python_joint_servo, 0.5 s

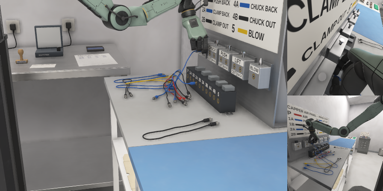R joints -20 43 66 -23 -104 107, 754 176 161, 22 30 -93, 4 -95 -30, 0, tips 21 43 128, 25 69 132, 8 54 75, -14 52 67. Torso joints 744. Base. Camera 219 -1326 477, 17 93 -32, 98 -18 -1
arm.servo_j([-0.357, 0.756, 1.153, -0.402, -1.814, 1.875])
arm.gripper.move(0.000)
arm.move_thumb(0.021, 0.043, 0.128)
arm.move_index(0.025, 0.069, 0.132)
arm.move_middle(0.008, 0.054, 0.075)
arm.move_ring(-0.014, 0.052, 0.067)
torso.move(0.744)
base.move(0.000, 0.000, 0.000)

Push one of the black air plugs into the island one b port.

arm.servo_j([-0.357, 0.757, 1.151, -0.402, -1.814, 1.875])
arm.gripper.move(0.009)
arm.move_thumb(0.021, 0.036, 0.129)
arm.move_index(0.023, 0.077, 0.131)
arm.move_middle(0.008, 0.052, 0.085)
arm.move_ring(-0.014, 0.048, 0.076)
